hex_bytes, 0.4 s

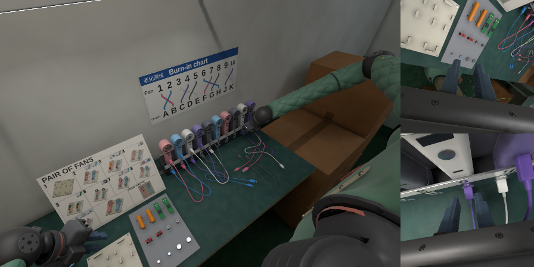R 233 783 899, -28 87 41, 83 0 56, 25. L -324 587 218, 31 87 39, 54 -50 68, 24. Base. Camera 842, -4 66 75, 100 5 0

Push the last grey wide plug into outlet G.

6474DF5E98517D278CC5D7FA7FD7FB800800800C83800800800
